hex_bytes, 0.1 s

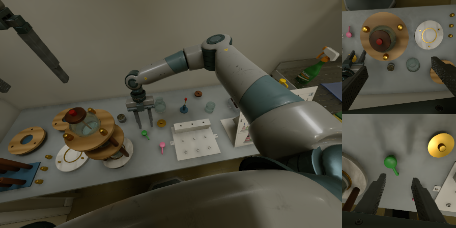R -137 588 331, 7 94 -33, 98 -1 18, 52. L -353 208 246, 0 100 0, -97 0 -26, 128. Base. Head -15 55. Camera 1488, 0 82 57, 100 0 0

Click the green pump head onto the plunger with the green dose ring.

81F7D886D80080080098B800800800800800800000800800800800800
